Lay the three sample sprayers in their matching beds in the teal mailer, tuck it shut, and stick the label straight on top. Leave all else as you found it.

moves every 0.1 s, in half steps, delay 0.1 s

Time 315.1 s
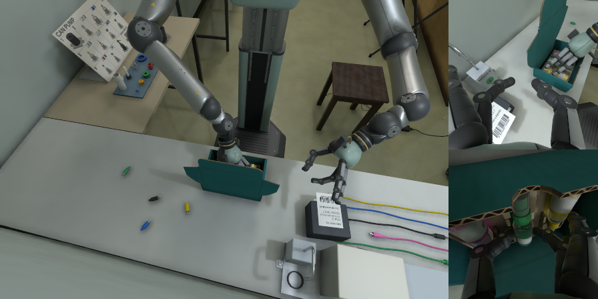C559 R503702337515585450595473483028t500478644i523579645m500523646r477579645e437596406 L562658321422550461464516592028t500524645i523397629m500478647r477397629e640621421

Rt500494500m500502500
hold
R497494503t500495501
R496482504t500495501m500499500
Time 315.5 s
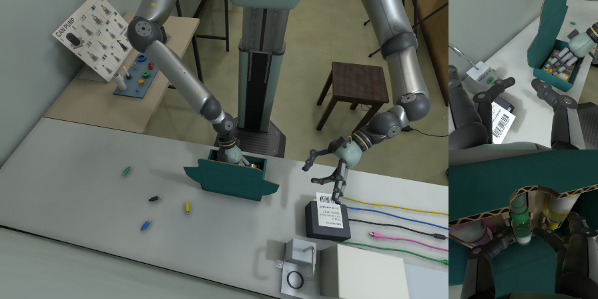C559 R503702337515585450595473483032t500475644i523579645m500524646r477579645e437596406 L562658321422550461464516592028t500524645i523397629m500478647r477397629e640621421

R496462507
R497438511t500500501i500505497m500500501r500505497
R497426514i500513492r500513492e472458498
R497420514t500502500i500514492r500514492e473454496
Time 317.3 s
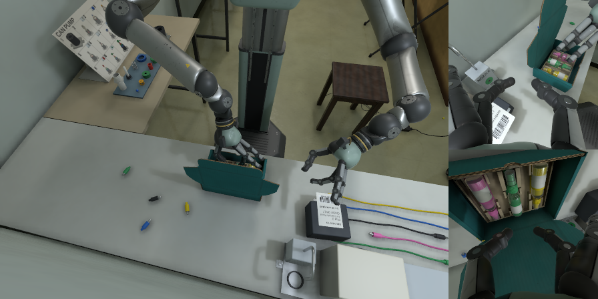C559 R502676343516585450594472482033t500474645i523602629m500524647r477601630e425582407 L559659319420550467468511594028t500524645i523397629m500478647r477397629e635620411

R471464533515524473500t500502500i500499500m500499500r500501499e448486533 L446506458518516498500
R462468536519530466500t500503500m500497500r500501500e444490543 L463500475511510497500
R462472536521532462500t500507499i500501499m500491498r500497503e445498550 L487496496504504499500
R464476537521534462500t500500501i500505496m500500501r500500499
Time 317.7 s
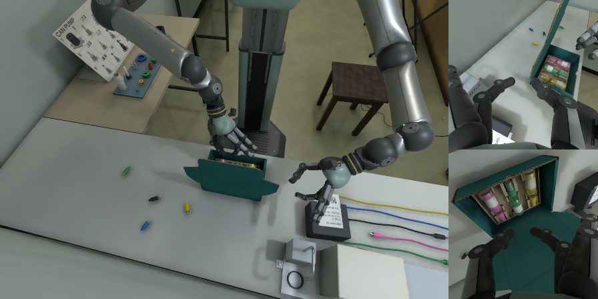C559 R496669349525587457581457461024t500477644i523598633m500519646r477603629e413580417 L550660311418553480477500597028t500524645i523397629m500478647r477397629e626615398

R462476536521536462500t500498501i500504496m500504502
R459478530521534462500m500507502
R456480522522534460500i500504496r500502498
R455484512521534462500i500504496
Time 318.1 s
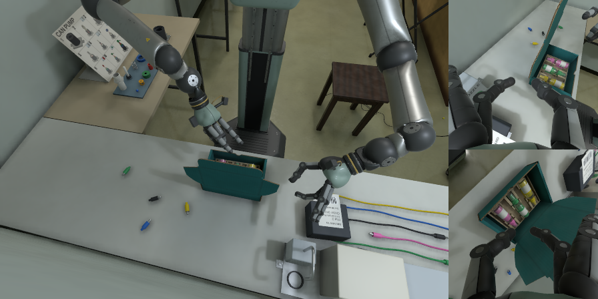C559 R488664357539584462553446435026t500477645i523598633m500521647r477598633e402581431 L550660311417553480477500597028t500524645i523397629m500478647r477397629e626615397

R452486506521536462500i500504496
R452488498521534462500r500505496 L500498503
R450490488522534463500
R450494477522536463500
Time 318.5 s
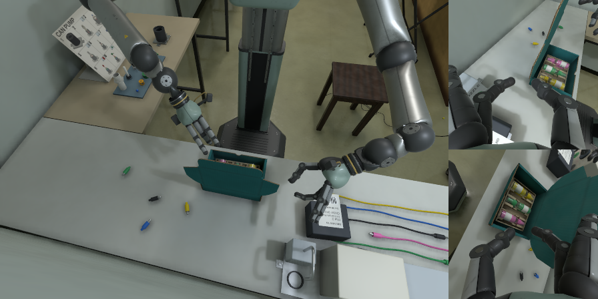C559 R478661357552577463517448416027t500477645i523598633m500522647r477598633e396581442 L550660311417553480477500597028t500524645i523397629m500478647r477397629e626615397

R447498468522536463500r500503497e496506513
R443498458521536462500i500504496e500508506
R443498453522536463500r500502498
R444500451521534464500r500503497
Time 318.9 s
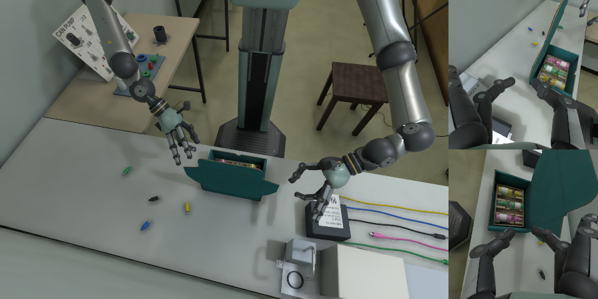C559 R467661349561568460484462409027t500477645i523598634m500522647r477600631e395582444 L550660311418553480477500597028t500524645i523397629m500478647r477397629e626615397

R444502451521534464500
R447502454521534464500
R451500458519532469500i500504496
R464498468514524477500
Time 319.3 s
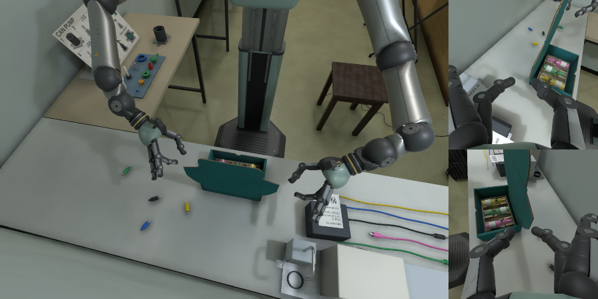C559 R454661337568557453449490414027t500477645i523597634m500522647r477600631e398588442 L550660311418553480477500597028t500524645i523397629m500478647r477397629e626615397

R479498479508516486500
R490500493
hold
Ri500504497
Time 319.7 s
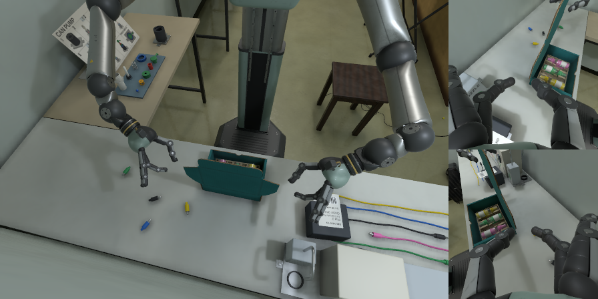C559 R449661333568553450441500420027t500477645i523597634m500522647r477600631e399590441 L550660311418553480477500597028t500524645i523397629m500478647r477397629e626615398

hold
hold
Ri500504496
R501496501
R504496501i500504497
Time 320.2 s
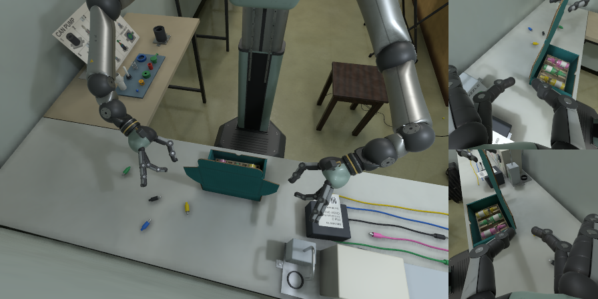C559 R449661333568553450441500420027t500477645i523600632m500522647r477600631e399590441 L550660311418553480477500597028t500524645i523397629m500478647r477397629e626615397

Ri500502498
Ri500504496
R500498503i500502498
hold
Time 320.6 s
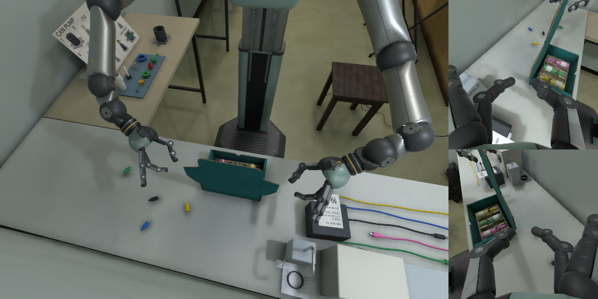C559 R450661333568553450441500420027t500477645i523602630m500522647r477600631e399590441 L550660311418553480477500597028t500524645i523397629m500478647r477397629e626615397

R504500501 L496498504
R511502500 L489500506
R523504500 L477506509
R535508498500502497500 L466510512
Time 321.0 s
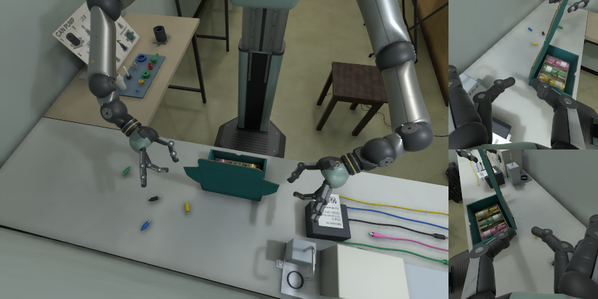C559 R451661332568553450441500420027t500477645i523603629m500522647r477600631e400591441 L548660312417553480477500597028t500524645i523397629m500478647r477397629e625616398

R542512497 L456512513
R542512497e513510484 L456514513
R538508495 L461512512
R527506498 L475506509
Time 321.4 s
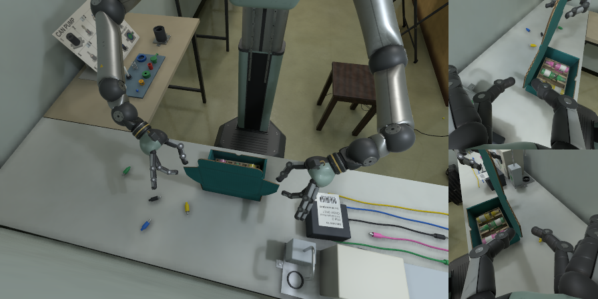C559 R460664331568553449440501420027t500477645i523603629m500522647r477600631e402593438 L539664314418553480477500597028t500524645i523397629m500478647r477397629e621619399

R516502501 L486502506
hold
hold
L500498503
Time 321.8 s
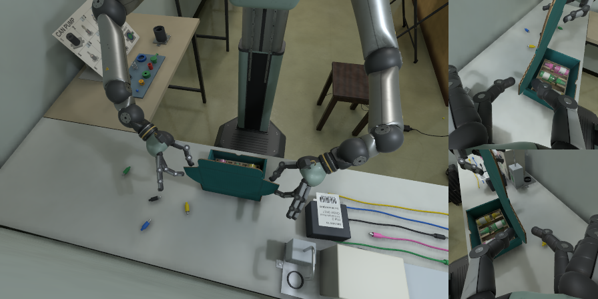C559 R463665331568553449440500420027t500477645i523603629m500522647r477600631e402594438 L536664315417553480477500597028t500524645i523397629m500478647r477397629e620620399

R501498501
Rt500504500m500496500r500502498 Lt500497500m500503500
Rt500505500m500495500 Lt500495500m500505500
Rt500505500m500495500
Rt500505500m500495500r500503497 Lt500495500m500505500
Rt500505500m500495500 Lt500495500m500505500
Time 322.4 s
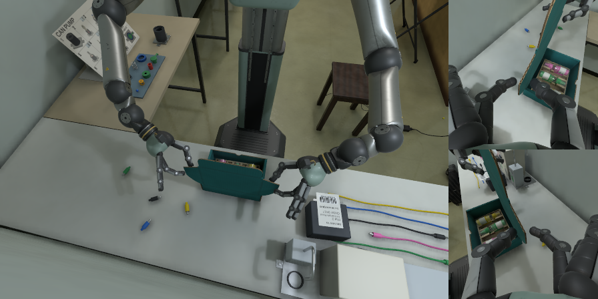C559 R463665331568553449440501420020t500480645i523603629m500518647r477599632e403594438 L536664315417553480477500597020t500520645i523397629m500482647r477397629e620620399

Rt500505500m500495500 Lm500505500
Rt500505500m500495500 L501498501t500495500m500505500
Rt500505500m500495500 Lt500495500m500505500
Rt500505500m500494500 Lm500505500
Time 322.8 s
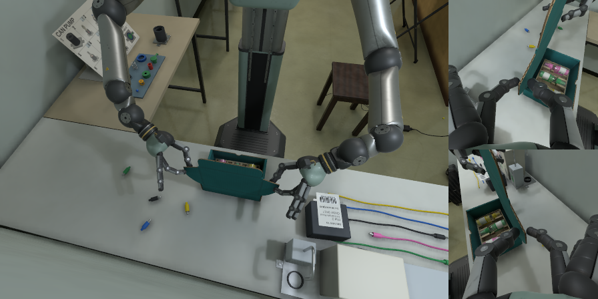C559 R463665331568553449440501420009t500486645i523603629m500512647r477599632e403594438 L536664314418553480477500597010t500515645i523397629m500487647r477397629e620620399

Rt500505500m500494500 Lt500495500m500505500
Rt500505500m500494500 Lt500495500m500505500
Rt500503498i500499501m500495497r500503497 Lm500501500
Rt500506496i500495504m500489494r500501499 Lt500499499m500504498
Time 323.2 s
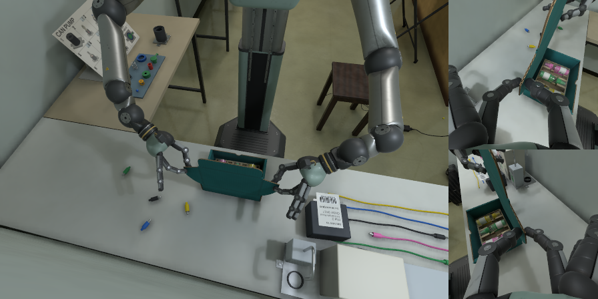C559 R463665331568553449440501420001t500489646i523603629m500508648r477599632e403594438 L536664314417553480477500597002t500511645i523397629m500491647r477397629e620620399

Rt500510495i500494505m500484491r500497502 Lt500496498i500503503m500511495r500503503
Rt500510495i500494505r500495504 Lt500492496i500506505m500517492r500506505
R500498503t500510496i500494505r500495504 Lt500490495i500506505m500517492r500506505
R501498504500502500500i500494505r500497502 L501498504500498500500t500489495i500506505r500506505
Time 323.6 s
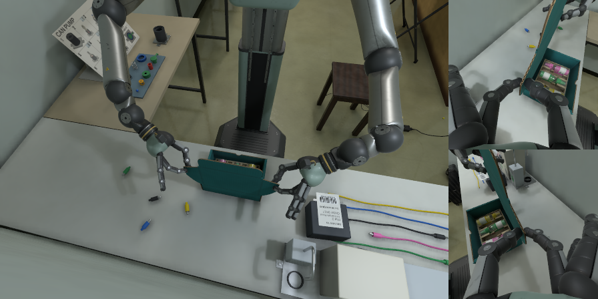C559 R463665331568553449440501420000t500490644i523597634m500507646r477593637e403594438 L536664314417553480477500597000t500510645i523401632m500494646r477401632e620620399

R502498507500504500500i500493505r500498502 L502498510500496500500i500506505r500506505
R504500513500508500500i500493504r500498501 L502500516500492500500i500506505r500506505
R507502518499514501500i500493504r500498501 L500502520500486500500t500490496i500507505r500507505
R512502525499520501500i500493504 L499502524499478499500
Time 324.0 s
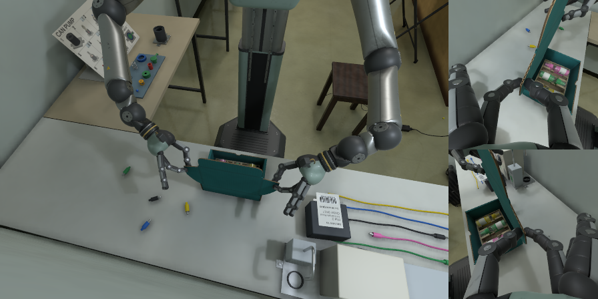C559 R463665332566553446436500423000t500491644i523589640m500507646r477589640e401595442 L536664316419553477472500596000t500509644i523407638m500493646r477407637e622623404

R516502527500528500500i500493504 L496502530499472499500
R520500522499536499500i500493504m500484492 L490502530499466501500i500502501r500502501
R523500520499540499500 L485500527500460503500
R527500518497544497500 L482500527500456503500t500492496i500503501r500503501
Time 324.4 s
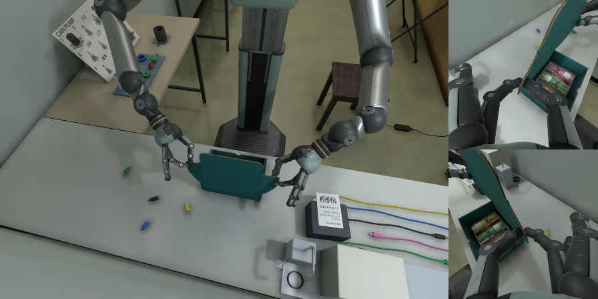C559 R465666337551553432420499440000t500492644i523581644m500508646r477584643e399599451 L536665321426553458451501587000t500508644i523412640m500492647r477412641e624631420

R530498515497548497500e514534517 L478500526497452503500i500504502r500503502
R531498514497548497500e523538505 L476500524497452503500t500493497i500505502r500504502
R533500512497548497500e533550498 L475500526497452503500i500505503r500505502
R533502512496546499500e544558492 L475500526496454501500i500505502r500502501
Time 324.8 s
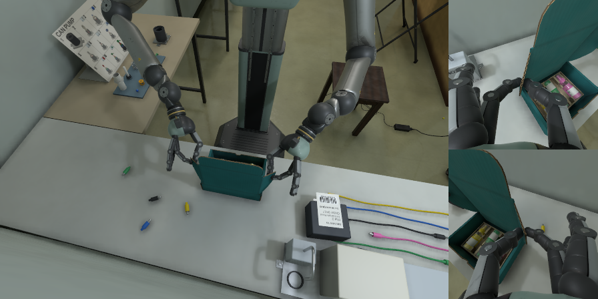C559 R469665339528551419406500467000t500492644i523579645m500508646r477584643e401604454 L534665324442552437427501568000t500508644i523416642m500492647r477415642e619638433

R536502512496544499500e554564485 L473502524496456501500i500505502r500503501
R537504511496540499500e563564478 L473504524497460503500i500503501r500504502
R537506511494536500500e570560471 L472506526496464501500
R536510515496530501500 L473508527496470501500
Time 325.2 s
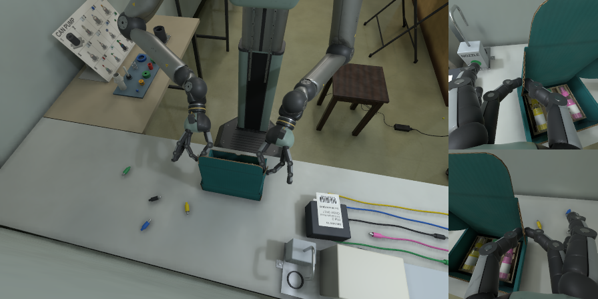C559 R474666341501549413400501499000t500492644i523579645m500507646r477584643e411616452 L529665329464549421409500541000t500508644i523422645m500493646r477420644e606644446

R536514518497522500500 L476512530497476500500
R529516519496516501500 L482516533496484499500
R526520522496512501500 L485518533496490499500
R522524524496508501500 L489522534496492501500
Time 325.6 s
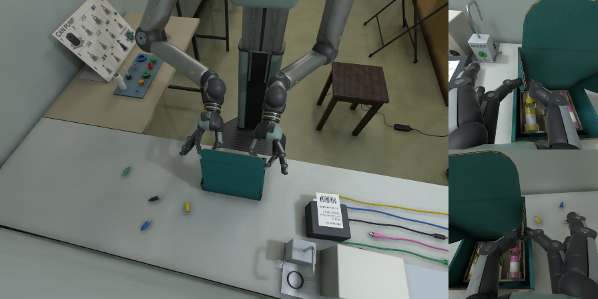C559 R480668345486546413401501517000t500492644i523579645m500507646r477584643e424625447 L526667334480547414403500523000t500509645i523422645m500493646r477422645e594646451

R517526525494504503500 L493526533496496501500
R512528525494502503500e521516504 L496528530493500502500e512500517
R510530524492500503500e516512507 L498532528492502500500
R510534524490500502500e517514511 L502536527490502502500
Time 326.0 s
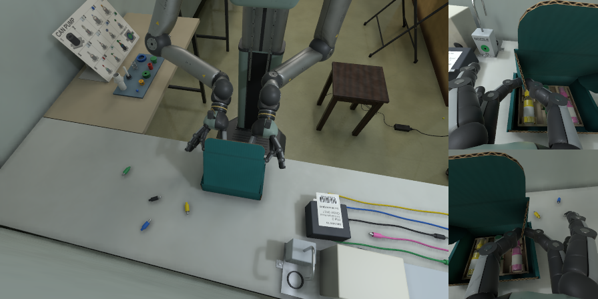C559 R483674351481542411402500521000t500491645i523579645m500507646r477584643e431631449 L526673341483542411402500519000t500509645i523422645m500492646r477422645e594646457

R506534523489500503500 L503536525490502502500
R503534520489498503500 L503536523490502502500
R502536518489498503500 L506538520489502503500
R499536518489498503500e523520528 L509540517489502503500
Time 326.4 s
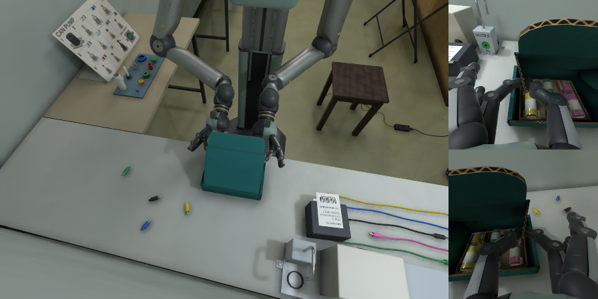C559 R483680355480535409402501521000t500491645i523579645m500507646r477584643e434633451 L527679345483536408402500519000t500509645i523422645m500493646r477422645e596646460

R496536516489500503500e523520531 L509540514490502502500t500490495i500501500
R496532513490500502500 L509534511492502503500
R497524509493500502500 L506528508493502502500
R497514506496500501500m500485494 L503518506
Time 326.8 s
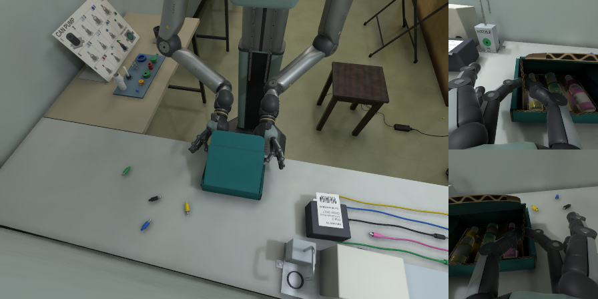C559 R482689358480527406402501521000t500491645i523579645m500507646r477584643e439637457 L529688347481527406402500520000t500509645i523423645m500493646r477422645e598645462

hold
L500502503500500500500
hold
hold
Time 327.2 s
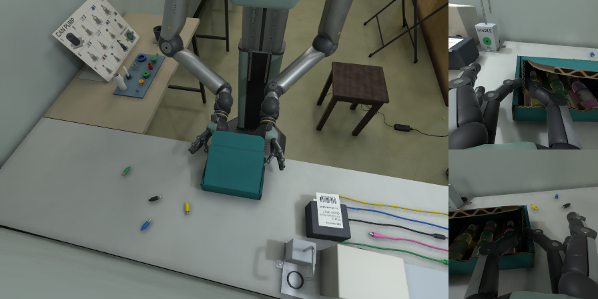C559 R482690359480525405402500521000t500491645i523579645m500507646r477584643e439638457 L530689347481526405402500519000t500509645i523423645m500493646r477422645e597645462

Lt500492496m500513494
Lt500497499m500506498
Lt500501500m500500501
Lm500499500
Lt500501500
Lt500501500m500500499
Lt500503500i500497499m500499499r500497499
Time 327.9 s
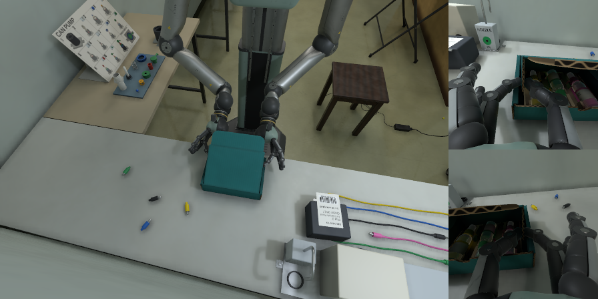C559 R482690358480525405402501521000t500491645i523579645m500507646r477584643e439637457 L530689348481526405402500520002t500510645i523423645m500490647r477422645e598645462

Lt500505500i500492496m500495499r500492496
Lt500505500i500487493m500495499r500486492
Li500486492m500496499r500487492
Li500484490r500487491
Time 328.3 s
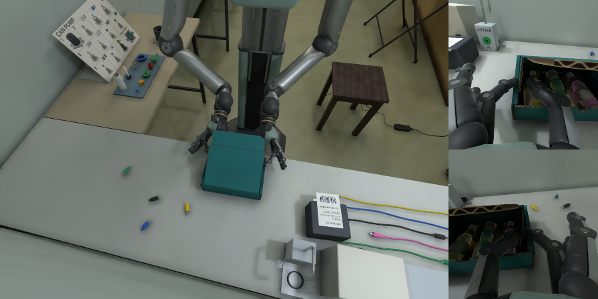C559 R482690358480525405402500521000t500491645i523579645m500507646r477584643e439637457 L529689348481526405402500520012t500514645i523414640m500485646r477412640e598645462

Li500488491m500501500r500489491
Lt500501500i500492493r500491493
Li500495496r500494495
hold
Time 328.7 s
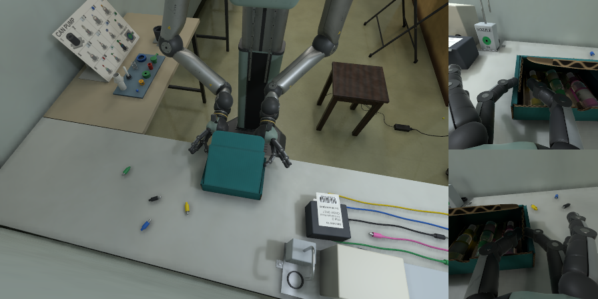C559 R482690358480525405402500521000t500491645i523579645m500507646r477584643e439637457 L529689348481526405402500520013t500516645i523399630m500485646r477398630e597645462

L503498508
L507496518r500498498
L515492537
L521488556
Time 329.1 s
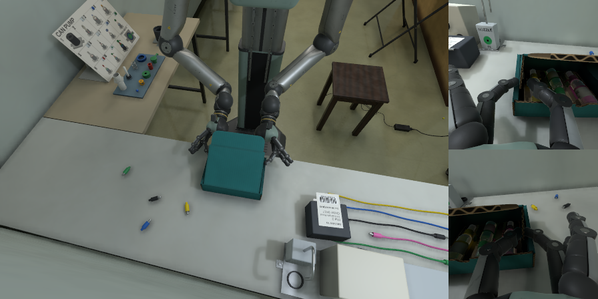C559 R482690358480525405402500521000t500491645i523579645m500507646r477584643e439637457 L530689350481526405402500520013t500516645i523397629m500485646r477400632e598645463

L518484565498504493500e537488536
L508476564498510484500e541486529
L492468559500516475500r500497497e538488521
L479460553500522463500
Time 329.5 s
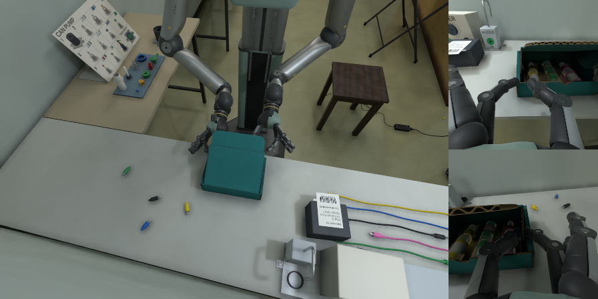C559 R482690359480525405402500521000t500491645i523579645m500507646r477584643e439638457 L532684365478528407404511526013t500516645i523397629m500485646r477399631e608642472

L470454551499526455500
Rt500510495m500486493 L465452550499528452500
L465452544499530452500
L468452539499532452500
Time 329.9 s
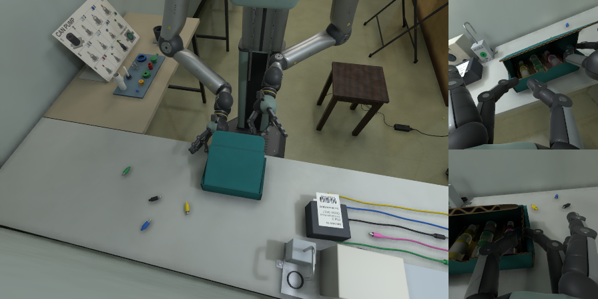C559 R482690359480525405402500521000t500491645i523579645m500507646r477584643e439638457 L526675375471537412418539543013t500516645i523397629m500485646r477399631e612641474

L472458526499532455500
L476460513499532455500
L480462500499536455500
L486466489501536456500e491510455
